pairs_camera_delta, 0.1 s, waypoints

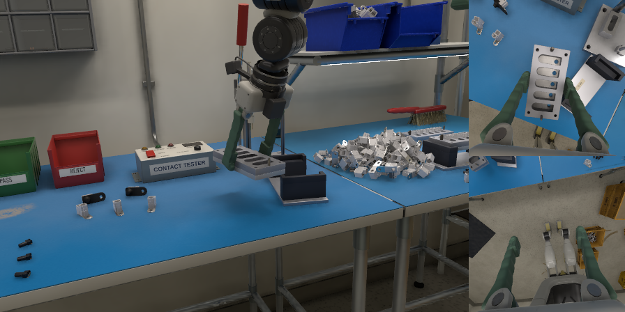R 362 -211 535, 5 96 27, 94 -14 32, 124. L 26 3 802, -21 82 54, 83 -15 54, 72. Camera 320, -5 -96 -27

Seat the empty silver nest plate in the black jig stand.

R: position x=+0 y=+0 z=+0 | L: position x=+16 y=-6 z=+9 rotation rx=+0.1 ry=+4.5 rz=+1.8 grip=-10
